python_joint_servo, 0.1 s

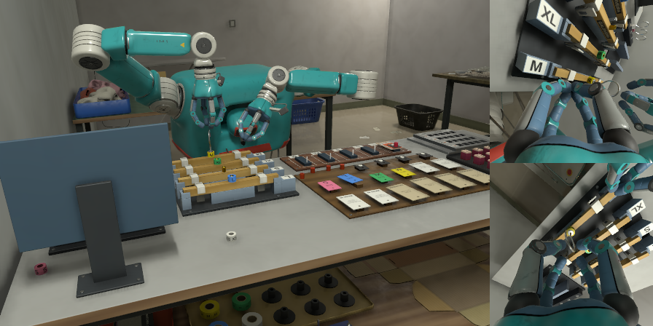R joints 132 80 -94 129 127 -85 79, 325 -229 978, 0 0 -100, 99 -15 0, 26, tips 0 -20 123, 20 0 123, 0 19 123, -20 0 123. L joints 95 29 -64 125 -115 64 93, 328 -112 918, 21 -68 -71, 82 -27 50, 3, tips 0 8 122, 8 0 121, 0 -8 122, -8 0 122. Torso joints 283. Base. Camera 1358 -677 1241, -83 45 -33, 49 87 -4
right.servo_j([2.307, 1.403, -1.637, 2.251, 2.210, -1.487, 1.382])
right.gripper.move(0.026)
right.move_thumb(0.000, -0.020, 0.123)
right.move_index(0.020, 0.000, 0.123)
right.move_middle(0.000, 0.019, 0.123)
right.move_ring(-0.020, 0.000, 0.123)
left.servo_j([1.660, 0.513, -1.111, 2.178, -2.010, 1.118, 1.629])
left.gripper.move(0.003)
left.move_thumb(0.000, 0.008, 0.122)
left.move_index(0.008, 0.000, 0.121)
left.move_middle(0.000, -0.008, 0.122)
left.move_ring(-0.008, 0.000, 0.122)
torso.move(0.283)
base.move(0.000, 0.000, 0.000)

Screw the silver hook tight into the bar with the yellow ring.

right.servo_j([2.259, 1.403, -1.582, 2.251, 2.202, -1.507, 0.953])
left.gripper.move(0.000)
left.move_thumb(0.000, 0.005, 0.121)
left.move_index(0.006, 0.000, 0.121)
left.move_middle(0.000, -0.006, 0.121)
left.move_ring(-0.004, 0.000, 0.121)
